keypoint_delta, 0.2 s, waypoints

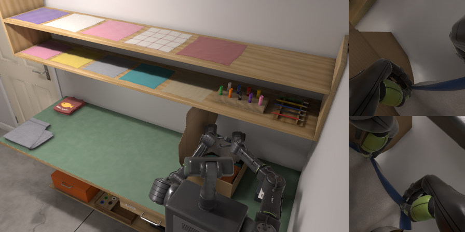R 379 1171 1372, 25 85 46, 8 -49 87, 0, tips 18 45 122, 21 61 125, 4 57 124, -12 55 122, -27 56 109. L 253 1166 1444, 19 84 51, -9 53 -84, 1, tips 14 -43 122, 21 -58 124, 4 -59 124, -13 -55 121, -28 -57 109. Base. Camera 1384, 0 58 82, 100 0 0

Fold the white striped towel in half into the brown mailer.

R497511492500501501500501501t499510495i499489496m500497499r501501500 L496511493499499503499504495t504488495i499508497m500503499r500499500l500499500 B500500500
